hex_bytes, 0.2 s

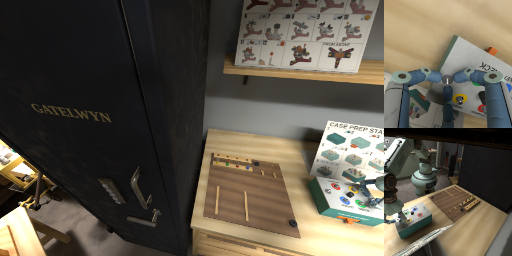R 752 624 263, 0 100 1, -96 0 28, 22, tips 0 -20 132, 16 9 132, -16 9 133. Base. Camera 1567, 0 65 76, 100 0 0

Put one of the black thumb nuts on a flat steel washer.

800800800800800800D04800800800800800800800800800800800800
